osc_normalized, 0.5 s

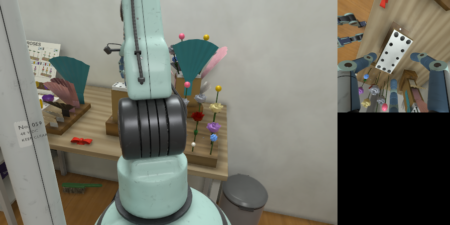R 471 -204 209, 0 0 -100, 70 -72 0, 84, tips 0 -51 147, 43 25 147, -43 25 146. Base. Camera -376 212 570, 71 -51 -47, -55 -83 7

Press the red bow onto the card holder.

[-0.011, 0.273, -0.001, 0.000, 0.000, 0.000, 0.23, 0.000, 0.115, -0.002, -0.093, -0.051, 0.002, 0.089, -0.052, 0.001, 0.000, 0.000, 0.000]
